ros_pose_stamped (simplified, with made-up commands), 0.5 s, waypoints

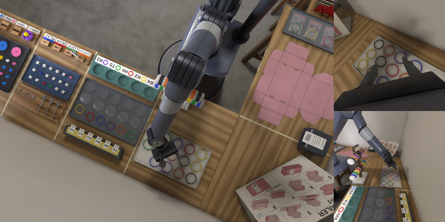R 661 90 131, 41 49 -77, 77 -64 -1, 72. Base. Camera 506 7 1108, -6 -4 -100, -41 91 -1
pose: {position: {x: 0.6614, y: 0.0905, z: 0.1306}, orientation: {x: -0.853, y: -0.396, z: -0.307, w: 0.147}}
gripper: {position: 0.0718}
base: {forward: 0.0000, left: 0.0000, turn_left: 0.000}

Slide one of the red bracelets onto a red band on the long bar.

pose: {position: {x: 0.6622, y: 0.0887, z: 0.1306}, orientation: {x: -0.852, y: -0.398, z: -0.308, w: 0.146}}
base: {forward: -0.0051, left: 0.0173, turn_left: 0.001}
